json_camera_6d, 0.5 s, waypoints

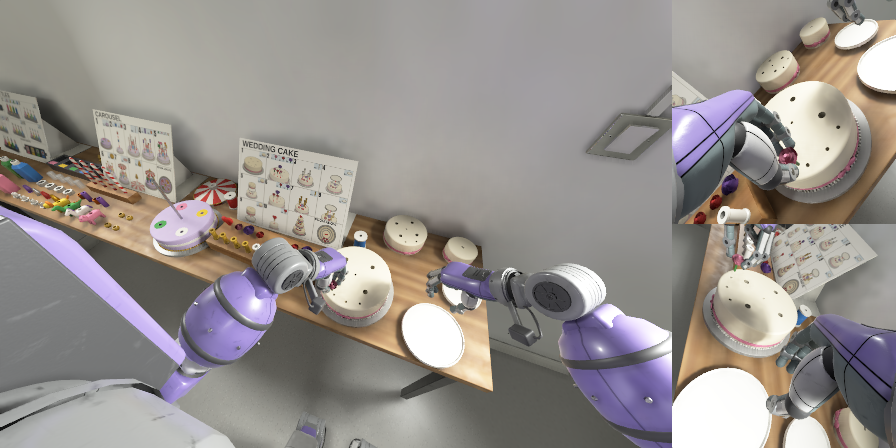R 247 173 514, 0 67 74, -64 -57 52, 38, tips 15 21 124, 24 73 125, 6 73 125, -10 40 66. L -10 148 555, 0 67 74, -67 55 -50, 18, tips 15 -30 124, 24 -63 125, 6 -62 125, -10 -43 56. Base. Head 20 48. Camera 636, 0 -67 -74
{"right": {"position": [0.247, 0.173, 0.514], "rotation": [-0.770, 0.472, -0.429, -0.638, -0.572, 0.515], "gripper": 0.038, "thumb": [0.015, 0.021, 0.124], "index": [0.024, 0.073, 0.125], "middle": [0.006, 0.073, 0.125], "ring": [-0.010, 0.040, 0.066]}, "left": {"position": [-0.010, 0.148, 0.555], "rotation": [0.742, 0.498, -0.448, -0.670, 0.549, -0.500], "gripper": 0.018, "thumb": [0.015, -0.030, 0.124], "index": [0.024, -0.063, 0.125], "middle": [0.006, -0.062, 0.125], "ring": [-0.010, -0.043, 0.056]}, "base": [0.000, 0.000, 0.000], "head": [0.351, 0.839]}

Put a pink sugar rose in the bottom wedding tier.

{"right": {"position": [0.247, 0.173, 0.514], "rotation": [-0.771, 0.472, -0.428, -0.637, -0.573, 0.515], "gripper": 0.038, "thumb": [0.015, 0.021, 0.124], "index": [0.024, 0.073, 0.125], "middle": [0.006, 0.073, 0.125], "ring": [-0.010, 0.040, 0.066]}, "left": {"position": [-0.005, 0.157, 0.557], "rotation": [0.742, 0.497, -0.450, -0.671, 0.552, -0.495], "gripper": 0.003, "thumb": [0.016, -0.040, 0.121], "index": [0.023, -0.057, 0.123], "middle": [0.006, -0.057, 0.123], "ring": [-0.010, -0.043, 0.056]}, "base": [0.000, 0.000, 0.000], "head": [0.350, 0.839]}
